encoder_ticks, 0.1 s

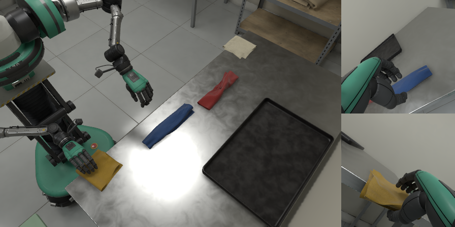R joints 1 13 -47 97 -77 -48 89, 470 -19 3, 71 -1 -71, 71 -1 71, 58, tips 15 13 125, 21 85 126, 4 87 125, -13 86 122, -27 86 109. L joints 33 81 -39 129 39 -55 57, 475 280 166, 17 -2 -98, -98 1 -17, 33, tips 15 -23 124, 21 -71 125, 4 -71 125, -13 -71 122, -28 -73 110. Torso joints 292. Base. Camera 1024 -128 1042, -39 42 -82, 74 67 0
2058,2199,1518,3156,1170,1507,3060,58,15,13,125,21,85,126,4,87,125,-13,86,122,-27,86,109,2419,2966,1599,3511,2496,1425,2695,33,15,-23,124,21,-71,125,4,-71,125,-13,-71,122,-28,-73,110,292,0,0,2048

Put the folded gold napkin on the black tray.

2051,2203,1518,3171,1173,1504,3051,53,15,15,125,21,81,126,4,82,125,-13,81,122,-27,81,109,2419,2967,1599,3511,2496,1425,2695,33,15,-23,124,21,-71,125,4,-71,125,-13,-71,122,-28,-73,110,292,0,0,2048
